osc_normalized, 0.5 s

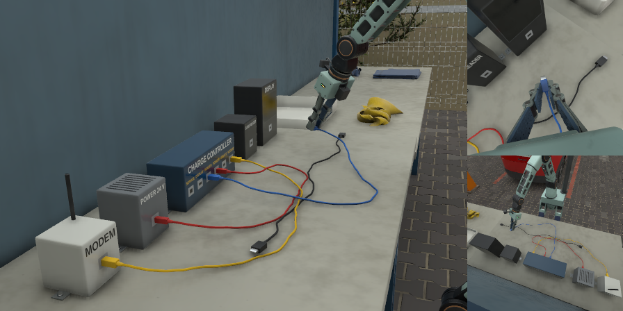R 595 -219 954, 43 -25 -87, -50 -86 0, 16. Base. Camera 235 1278 1345, 37 -88 -31, -92 -38 -4

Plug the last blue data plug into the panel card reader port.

[0.384, 0.179, -0.011, -0.006, -0.006, 0.546, 1.00, 0.000, 0.000, 0.000]
